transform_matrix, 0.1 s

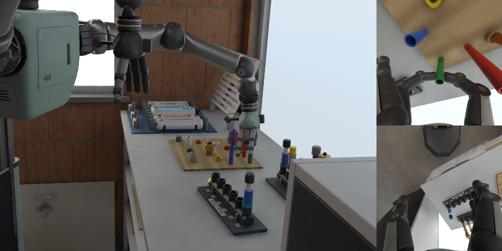R 361 -65 360, 0 0 -100, 0 100 0, 126, tips 0 -75 145, 23 74 147, 0 74 147, -23 74 147. L 654 479 65, 13 -7 -99, 20 98 -4, 10, tips 0 16 128, 23 -97 134, 0 -12 129, -23 -98 133. Base. Camera 711 -1074 573, -18 95 -27, 98 20 4
right matrix: -1.000 0.000 -0.002 0.361 0.000 1.000 -0.002 -0.065 0.002 -0.002 -1.000 0.360; gripper: 0.126; thumb: 0.000 -0.075 0.145; index: 0.023 0.074 0.147; middle: 0.000 0.074 0.147; ring: -0.023 0.074 0.147
left matrix: -0.972 0.197 0.129 0.654 0.189 0.979 -0.071 0.479 -0.141 -0.044 -0.989 0.065; gripper: 0.010; thumb: 0.000 0.016 0.128; index: 0.023 -0.097 0.134; middle: 0.000 -0.012 0.129; ring: -0.023 -0.098 0.133
base: 0.000 0.000 0.000

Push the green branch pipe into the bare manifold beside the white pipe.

right matrix: -1.000 0.000 -0.002 0.361 0.000 1.000 -0.002 -0.065 0.002 -0.002 -1.000 0.361
left matrix: -0.972 0.197 0.130 0.654 0.189 0.979 -0.071 0.478 -0.141 -0.044 -0.989 0.080; gripper: 0.000; thumb: 0.000 0.010 0.125; index: 0.023 -0.090 0.139; middle: 0.000 -0.002 0.124; ring: -0.023 -0.091 0.138
